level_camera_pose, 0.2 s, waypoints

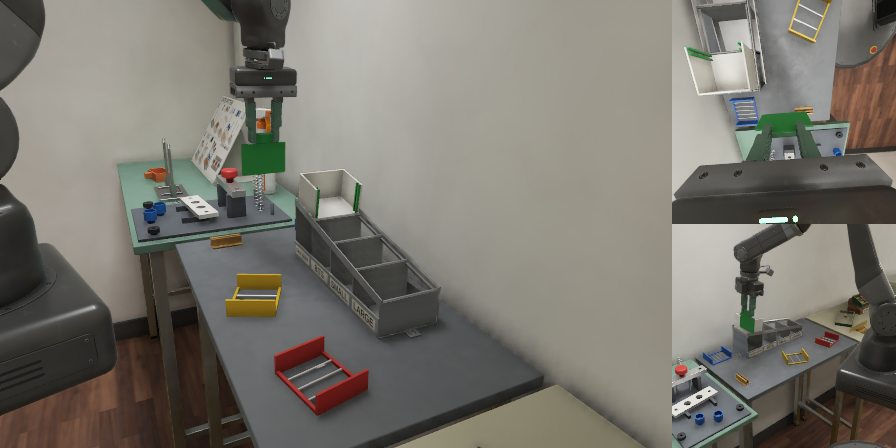R -133 141 878, -4 100 8, -90 0 -44, 34. Base. Camera 381, 1 34 94, 100 -1 0
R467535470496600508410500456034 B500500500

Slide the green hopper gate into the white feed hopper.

R480530463494599512410500456000
